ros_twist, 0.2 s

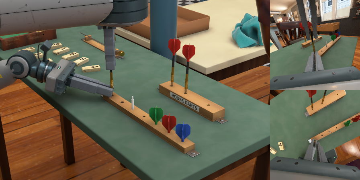R 615 5 964, 0 -1 -100, -48 -88 1, 15. L 607 11 881, 76 -59 -26, -61 -79 1, 6. Base. Camera 156 -1024 1432, 41 80 -44, 88 -47 -2

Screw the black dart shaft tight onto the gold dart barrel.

right_twist: {linear: {x: 0.000, y: 0.000, z: 0.000}, angular: {x: -0.02, y: 0.01, z: 1.95}}
right_gripper: {position: 0.015}
left_twist: {linear: {x: 0.000, y: 0.000, z: 0.000}, angular: {x: 0.00, y: 0.00, z: 0.00}}
left_gripper: {position: 0.000}
cmd_vel: {linear: {x: 0.000, y: 0.000}, angular: {z: 0.00}}
